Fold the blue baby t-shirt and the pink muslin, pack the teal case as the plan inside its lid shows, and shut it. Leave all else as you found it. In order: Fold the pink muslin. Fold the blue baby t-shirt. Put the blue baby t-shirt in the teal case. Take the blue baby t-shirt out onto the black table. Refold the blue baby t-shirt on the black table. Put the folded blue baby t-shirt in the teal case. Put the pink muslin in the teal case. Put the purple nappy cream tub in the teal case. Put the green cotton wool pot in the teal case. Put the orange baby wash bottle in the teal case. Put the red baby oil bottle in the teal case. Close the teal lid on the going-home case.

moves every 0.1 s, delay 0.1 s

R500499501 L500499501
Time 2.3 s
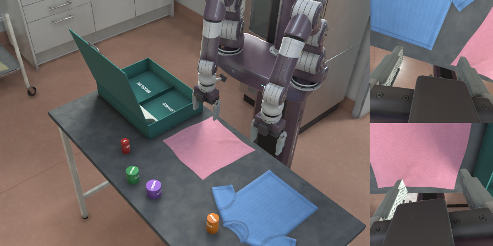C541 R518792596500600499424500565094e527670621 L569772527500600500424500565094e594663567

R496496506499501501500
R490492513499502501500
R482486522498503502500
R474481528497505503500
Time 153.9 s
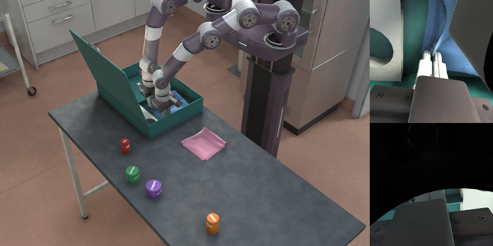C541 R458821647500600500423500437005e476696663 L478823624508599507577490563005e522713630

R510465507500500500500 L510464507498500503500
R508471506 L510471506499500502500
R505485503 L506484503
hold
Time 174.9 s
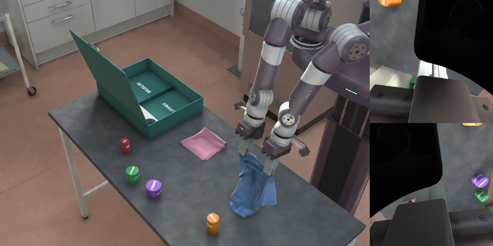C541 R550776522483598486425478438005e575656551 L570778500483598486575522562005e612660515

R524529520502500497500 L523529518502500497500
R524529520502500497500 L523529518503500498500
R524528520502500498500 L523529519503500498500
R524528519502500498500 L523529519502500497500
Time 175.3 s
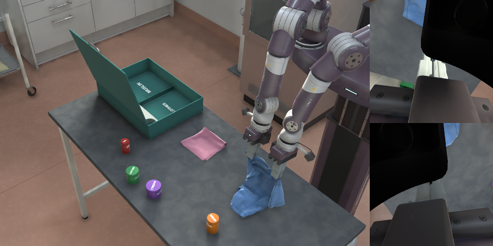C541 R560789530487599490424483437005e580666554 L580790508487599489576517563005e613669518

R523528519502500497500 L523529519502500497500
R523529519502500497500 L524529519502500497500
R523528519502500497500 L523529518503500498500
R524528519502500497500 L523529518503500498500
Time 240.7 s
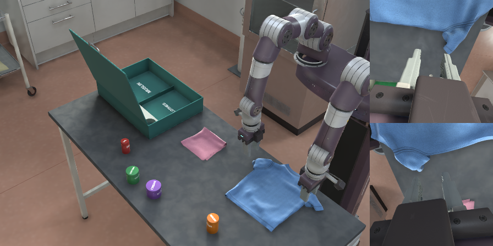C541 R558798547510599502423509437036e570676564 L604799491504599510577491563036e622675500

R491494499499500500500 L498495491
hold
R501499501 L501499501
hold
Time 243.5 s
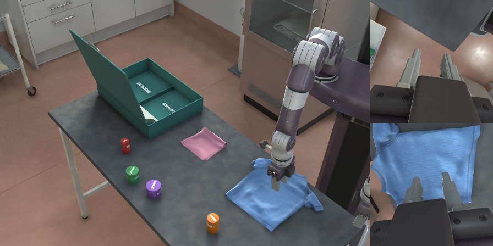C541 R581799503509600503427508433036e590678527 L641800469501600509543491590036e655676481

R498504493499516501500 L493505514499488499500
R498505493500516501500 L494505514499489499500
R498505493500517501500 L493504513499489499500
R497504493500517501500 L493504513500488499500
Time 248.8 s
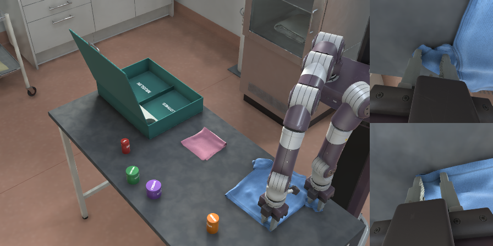C541 R572826482498600498436500577028e591711518 L620827504509599507437500577030e630701506

L501501500500500500497
L502501500500500500490
R501501501500500500495 L502501500500500500497
hold
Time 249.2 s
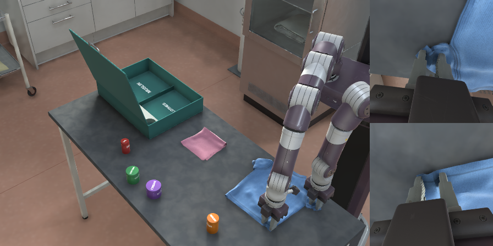C541 R572826482498600498436500577023e591711518 L620827504509599508437500577024e630701506

hold
hold
R501501501499501500495 L501501501500500499495
hold
R501501501500500500500
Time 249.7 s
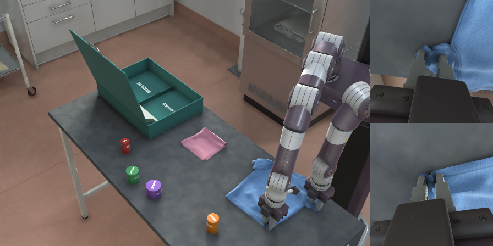C541 R572826482498600498437500577018e591711518 L620827504510599508437500577019e630702506

hold
R502501500500500500496 L502501500500500500495
hold
hold
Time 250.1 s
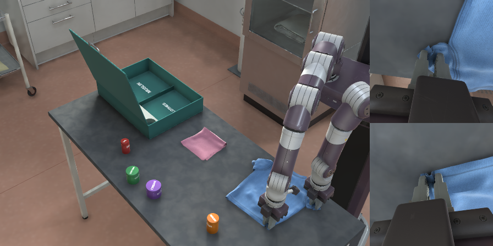C541 R572826481498600498436500577014e591711518 L620827504510599508437500577015e630701506

R501501501
R501501501500500500495 L502501501500500500495
hold
hold
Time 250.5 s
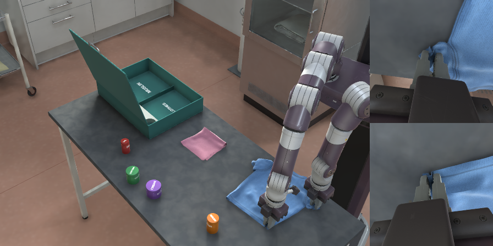C541 R572826482498600498436500577009e591711518 L620827504509599508437500577011e630701506

hold
R501501501500500500497 L502501500500500500496
hold
hold
hold
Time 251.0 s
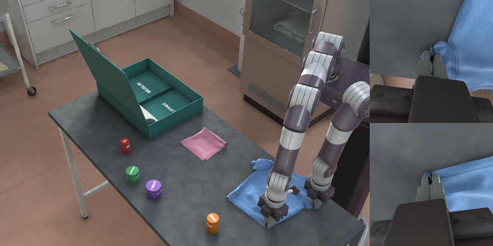C541 R572826482498600498436500577005e591711518 L620827504509599508437500577007e630701506

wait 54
R502497498499500501500 L504499498
R503494495 L506496494
R503493490498500502500 L508495489
R504494487498500502500 L509495486
R505496485498500503500 L510496484
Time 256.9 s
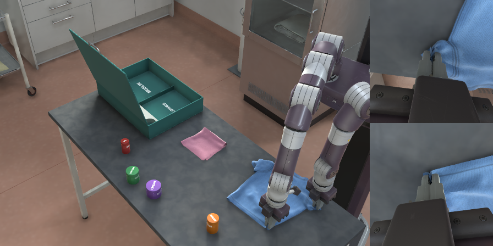C541 R573824478496600496436500577004e593710517 L622826501509599508437500577006e632700503

R505497484498500503500 L511498483
R505498484498500502500 L510499482
R504499484498500502500 L510499482
R504500484498500502500 L510499482
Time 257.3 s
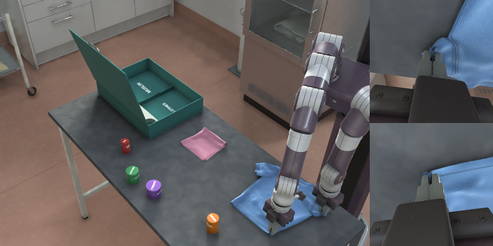C541 R575823472493600494436500577004e596713516 L626825493509599508437500577006e635699496

R505499484498500502500 L510499483
R504499488498500502500 L508499487
R503498491 L506500491
R502499496499500501500 L503500496
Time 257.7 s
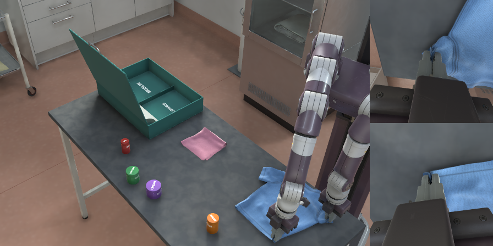C541 R576824465490599492436500577004e598716515 L629825487509599508437499578006e638699492

hold
hold
L501499501
L501498501
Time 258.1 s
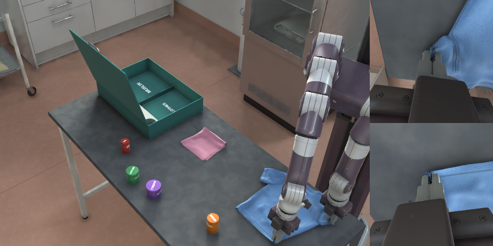C541 R576824465489599491436500577004e599716515 L629825486509599508437500577006e638699492

R500497502499500499500 L499495503499500499500
R499496503497500497500 L496491506498500499500
R499494504495500496500 L493485510497500499500
R498492505493499495500 L492482513496500498500
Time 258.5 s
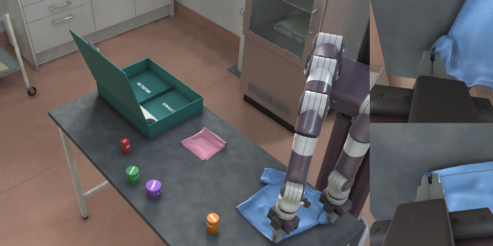C541 R576823465492599488436504577004e597713516 L628822487510599506437502577006e636696495

R498492505493499494500 L490482514495500497500
R497493505493499494500 L490484514495500497500
R496494505493500494500 L489486514496500497500
R496494506492500494500 L489488515496500496500
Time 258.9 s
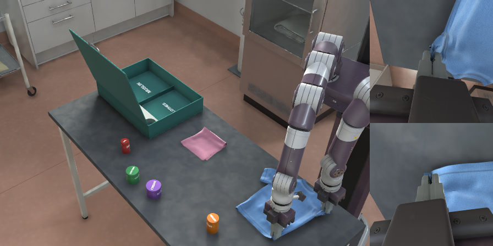C541 R575820467500598478436517575004e591708518 L624815493514599499437509577006e633690504

R496494507492499494500 L489489516495500496500
R496495506492499494500 L489490517495501496500
R497496506492499493500 L488493517495501496500
R497497505492499493500e486502509 L488497516495500496500
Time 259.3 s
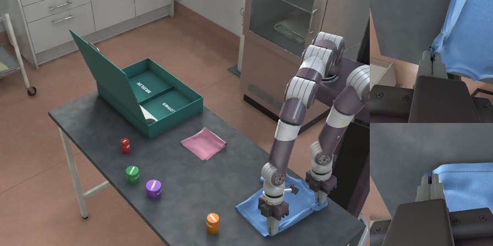C541 R572818469509594468438530572004e586706523 L619811500520598492439519577006e630689513

R497498504492499494500 L489501515495500496500
R498500504492499494500 L489505515495500496500
R498500504491499494500 L490506515495500496500
R499500505491500494500 L490507515495501496500
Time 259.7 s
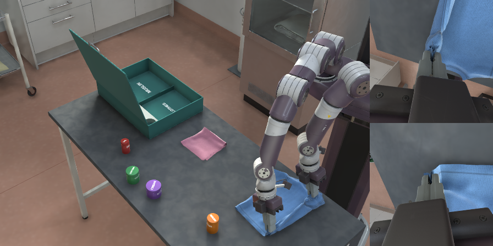C541 R571818471518589458440544567004e581708527 L613812506526595485440528575006e626694522

R499501504492500494500 L490510514495501496500
R499502503493499494500 L491512513495500496500
R499504504493499494500 L492515512494500495500
R499504503493499494500 L492516511494501495500
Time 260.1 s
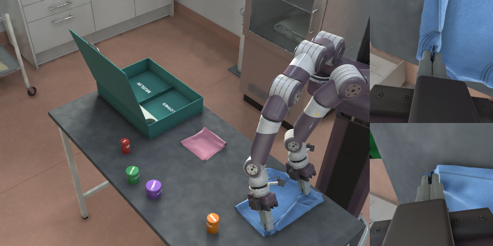C541 R570819473526582448444556561004e577713531 L609817511532592477442538572006e624704529

R500503502494500495500 L494514509495501497500
R500502502495500497500 L496510507497500498500
hold
L501501501
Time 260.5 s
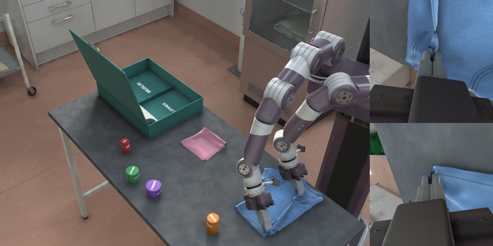C541 R569821474531576442448564556004e574717534 L606822515537588472445546570006e624714533

hold
hold
hold
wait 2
R502498500
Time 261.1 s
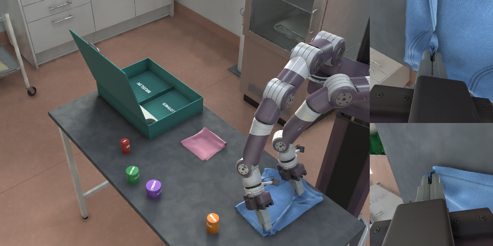C541 R569821474531576442448564556004e574717534 L606823515537589472445545570006e624713533

hold
R502499500
hold
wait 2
R501498501500500500518 L501499501500500500516
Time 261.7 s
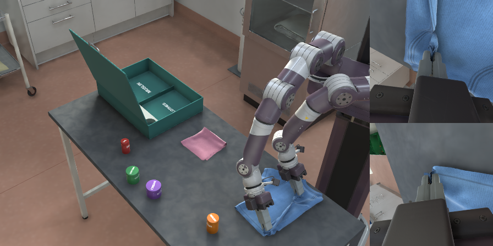C541 R569821473531576442448564556004e575717533 L606823515537589472445545570006e624713533

R500497501500500500532 L500498502500500500534
R500496502 L500498502500500501500
R500496502 L500498502501500502500
hold
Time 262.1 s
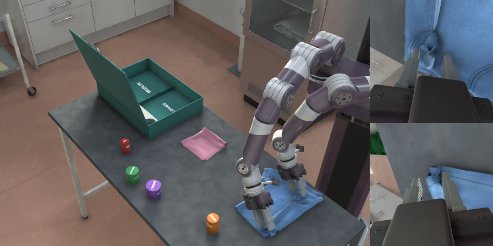C541 R569820474531576442448564556036e574716534 L606822515536589472445545570040e624713534

L500498501
R499499503501500501500 L498498504502500501500
R496498507502500502500 L494498509504500504503
R492497511504500503500 L491497514505500506500
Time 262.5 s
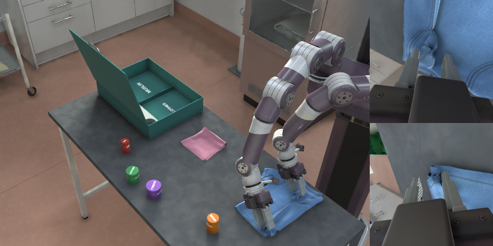C541 R568820475530576443447563557036e574715534 L604822516535590474444542571040e623711534

R491495513505500504500 L489496516507500507500
R492493513506501504500 L489494515507500507500
R493492512507501505500 L492492512506500506500
R494490511508500506500 L495489508506500506500
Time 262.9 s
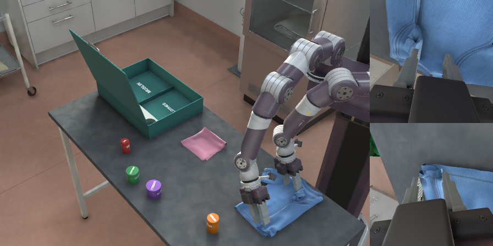C541 R564818480526582448445556562036e573709535 L599820523526595482441530575043e623706535

R495488510509500506500 L498487504505499505500
R496486509509500506500 L499486503505499504500
R497486508509500506500 L499486503505500504500
R496487509510500506500 L499486503505500504500
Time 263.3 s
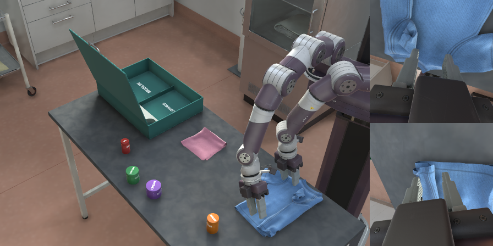C541 R561813484518589459441544568036e574700533 L598815525519598489438520576043e624698533

R496487509510500506500 L499485503504500504497
R497486509510500507500 L500486503504500504500
R497486509509501506500 L500487503504500504500
R497489507508501505500 L500489502504500503500
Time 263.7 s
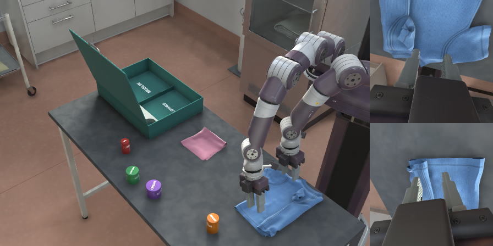C541 R559808488510595471438528573036e576692531 L597809526513599495437512577040e626691531

R498492505506500504500 L499491502503500502500
R500495503
hold
hold
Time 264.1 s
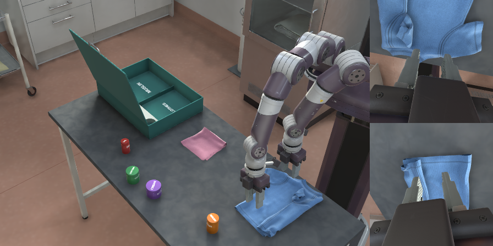C541 R558805489505597477437521575036e577689531 L596807526510599499437508577040e626689530

L502499500500500501500
hold
hold
hold
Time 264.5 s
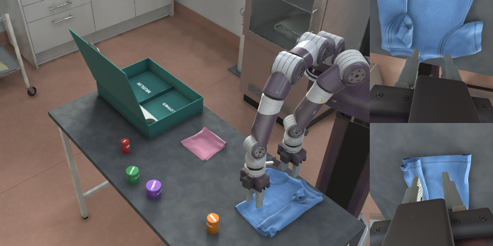C541 R558805489505597477437521575036e577690531 L596807526510600499437507577040e626689530

hold
R499502503501500501500 L504501497501500500497
R497504506503500502497 L507503493503500501490
R494507509505500503500 L510505488504499502500
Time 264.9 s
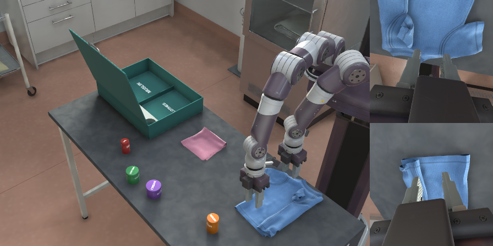C541 R557806491504598479437519575033e577690531 L598808525509600501437505577030e626689528

R492509510507500503500 L512505485504499503493
R491509511507501503500 L513506484505500503500
R491509512507501504500 L513506484505500503494
R491509512507500504500 L513506485505500503500
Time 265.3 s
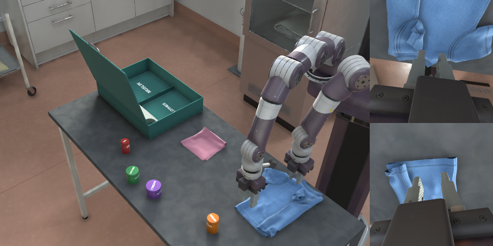C541 R553811495500599489437509577033e576694530 L602810518505600508436498577017e628689520

R491508511506500504500 L513506485505500504493
R494506509505500503500 L513506485505500504500
R496504506504500502500 L513507485505500503500
R499502504 L512509485505500503500
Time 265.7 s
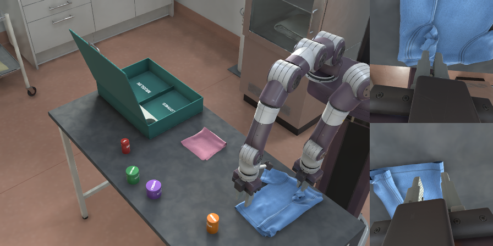C541 R549814499497600496436501577033e575697530 L607813512500599515437489577010e630690511

L511511487505500504500
L509514490505500504500
L506516492505499504500
L502516497504499503500
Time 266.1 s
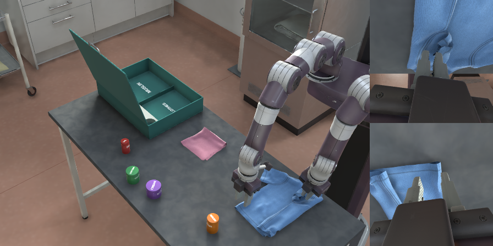C541 R549814499496600497436500577033e575698530 L611820507495597522437480575010e632696503

L498514503502500502500
L492509510
L488504515499500500497
L486501516498500499500
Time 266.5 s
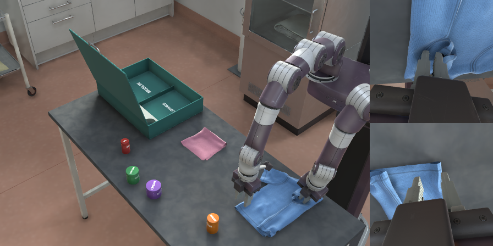C541 R549814499496600497436500577033e575697530 L608824510494597524437478575008e631701505

L487501516497500498500
L487500516496500497505
L486499515496500497500
L486499515496500497500
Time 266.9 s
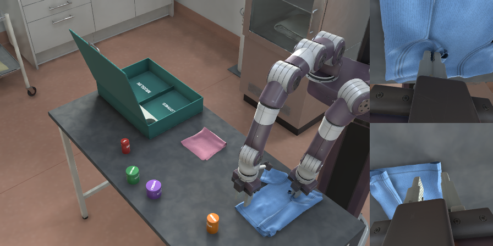C541 R549814499496600497436500577033e575698530 L601825517498598519436484576007e627703514

L487499515496500497500
L487497515496500497500
L488494514496499497500
L489490513496498498500
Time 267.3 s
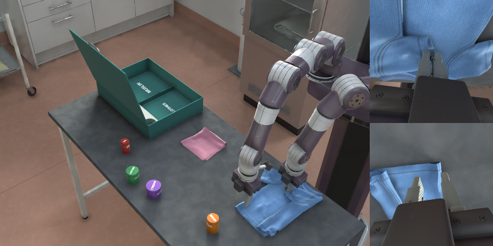C541 R549814499496600497436500577033e575698530 L595824523503599513436492576007e625704522

L491486513496497498500
L491483512496496498500
L492484512496496498500
L494488510497497498500
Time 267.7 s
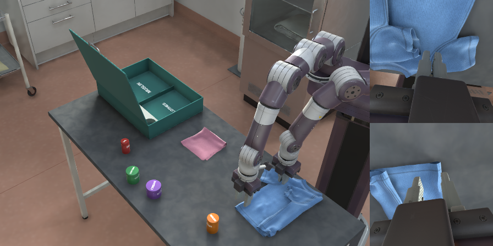C541 R549814499496600497436500577033e575698530 L591818528505600507431498573007e624700528

L496491506498498498500
L499494503
hold
hold
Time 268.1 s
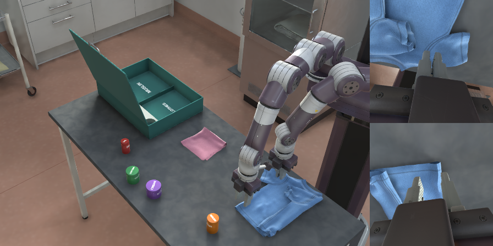C541 R549814499496600497436500577033e575698529 L590815530507600506430501572007e624699530

hold
R502501500 L499501503499497500504
R502504500 L496502507499495500510
R502506500 L494503511499493500500
R502507500 L493504513500491500506
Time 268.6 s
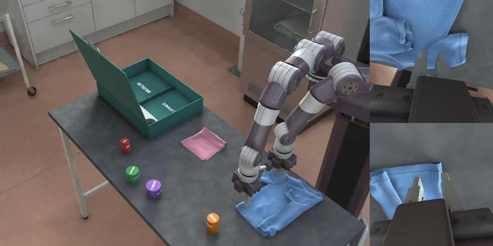C541 R549815499496600497436500577033e575699529 L588816531507600505427502568017e624702532

R503509500 L492505513500490500500
R503509500 L492505513499490500506
R502508500 L492505513499491500500
R502508500 L492505513500491500503
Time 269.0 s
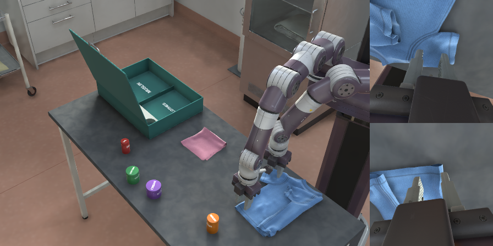C541 R550820499496600497436500577033e575703529 L584819537507600505417503556029e623707536

R502508500 L493506511500492500500
R502509500 L496509508500494500500
R502509500 L498513504
R502508500 L500515502
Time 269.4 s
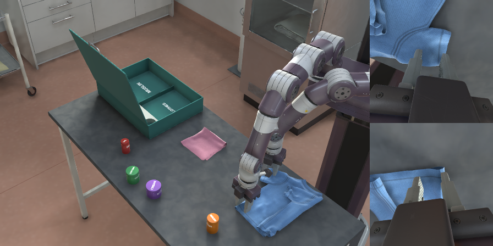C541 R550824498496600497436500577033e575707528 L581822541507600505412504548032e624713537

R502506500 L501513500
R501503500 L501509500
R501501500500500500497 L501504500
R501500501500500500496
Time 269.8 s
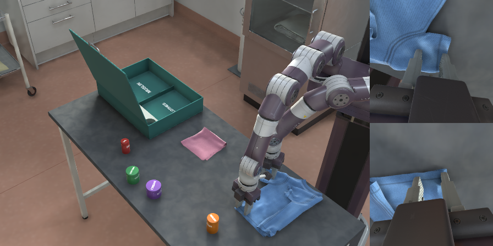C541 R550826498496600497436500577030e575709528 L581827541507600506412504548032e624718537

hold
R501500501500500500503
hold
hold
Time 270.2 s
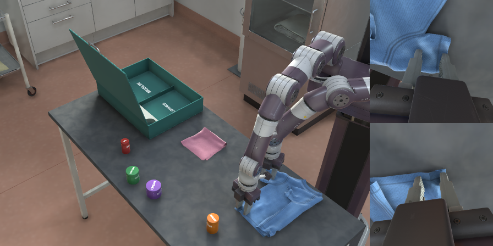C541 R550826498497600497436500577032e575709529 L581828541507600506412503548032e624718537

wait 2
R501501500 L502502500
R501502500 L502503500
L502503500
hold
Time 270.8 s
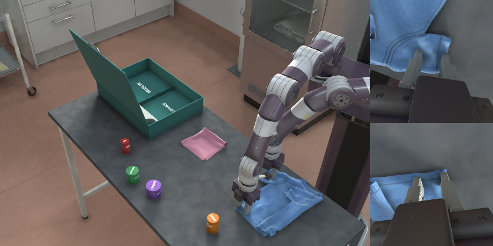C541 R550826498496600497436500577032e575710529 L581828541506600506412503548032e624718537

hold
R501502500500500501494 L502503500500500499495
hold
hold
hold
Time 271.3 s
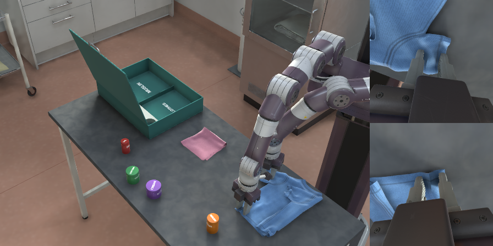C541 R550826498496600496436500577026e575710528 L581828541507600506412503548027e624719537

R501502501500500500494 L503503500500500500494
hold
L503503500
hold
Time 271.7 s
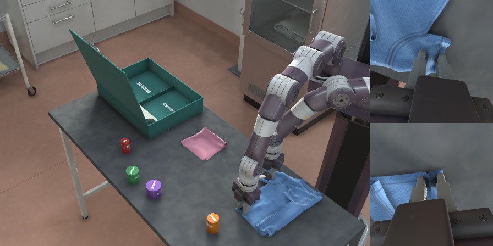C541 R550826498496600496436500577021e575710528 L581828541506600506412502548021e624718537

R501502501500500500495 L503503500500499499495
hold
hold
hold
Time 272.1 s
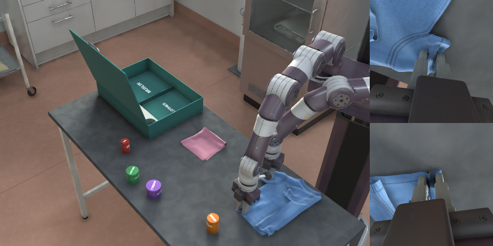C541 R550826498496600496436501577016e575710529 L581828541506600506412502548016e624718537

R501502501500500500494 L503503500500500499494
hold
hold
hold
R502502501501500501497 L503503500500500499497
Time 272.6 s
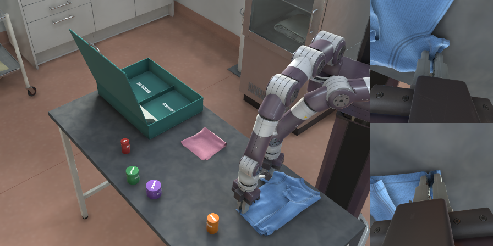C541 R550826498497600496436501577011e575710529 L581828541506600506412503548011e624719537

R502502501501500501497 L503503500500500499504
hold
hold
L503503500500500499490
